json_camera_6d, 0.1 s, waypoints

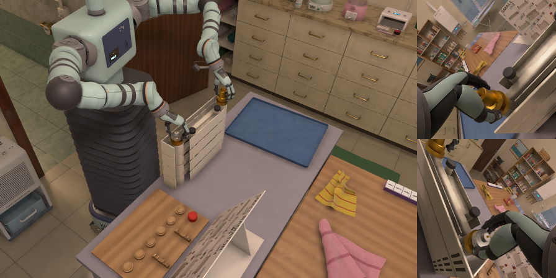R -116 -16 1255, -4 72 69, 98 16 -11, 37, tips 13 14 104, 21 63 105, 5 64 106. L 60 -183 1434, -4 72 69, -78 -45 43, 48, tips 13 -9 104, 20 -69 105, 6 -70 105. Base. Camera 1968, 4 -72 -69
{"right": {"position": [-0.116, -0.016, 1.255], "rotation": [0.194, -0.671, 0.716, 0.980, 0.165, -0.111], "gripper": 0.037, "thumb": [0.013, 0.014, 0.104], "index": [0.021, 0.063, 0.105], "middle": [0.005, 0.064, 0.106]}, "left": {"position": [0.060, -0.183, 1.434], "rotation": [-0.622, 0.527, -0.579, -0.782, -0.455, 0.426], "gripper": 0.048, "thumb": [0.013, -0.009, 0.104], "index": [0.020, -0.069, 0.105], "middle": [0.006, -0.070, 0.105]}, "base": [0.000, 0.000, 0.000]}

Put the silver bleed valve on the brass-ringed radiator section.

{"right": {"position": [-0.117, -0.016, 1.255], "rotation": [0.021, -0.689, 0.724, 0.999, 0.046, 0.015], "gripper": 0.045, "thumb": [0.013, 0.009, 0.104], "index": [0.021, 0.070, 0.105], "middle": [0.005, 0.070, 0.106]}, "left": {"position": [0.059, -0.180, 1.436], "rotation": [-0.484, 0.591, -0.645, -0.874, -0.358, 0.329], "gripper": 0.048, "thumb": [0.013, -0.009, 0.104], "index": [0.020, -0.069, 0.105], "middle": [0.006, -0.070, 0.105]}, "base": [0.000, 0.000, 0.000]}
